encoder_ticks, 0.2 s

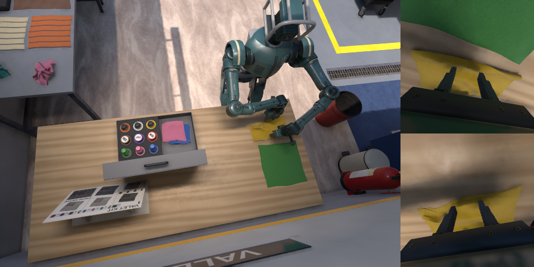R joints 77 9 -92 106 66 -89 90, 366 48 39, 17 3 -98, -14 99 0, 50. L joints 89 18 -102 78 100 -82 -115, 478 57 43, -17 -1 -99, 11 -99 -1, 50. Torso joints 366. Base. Camera 797 -637 1287, -30 14 -94, 16 98 10
2922,2150,999,3258,2803,1030,3067,50,3060,2251,887,2939,3190,1116,740,50,366,0,0,2048

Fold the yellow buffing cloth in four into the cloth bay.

2904,2149,982,3244,2781,1046,3061,50,3039,2246,881,2929,3174,1131,736,50,366,0,0,2048
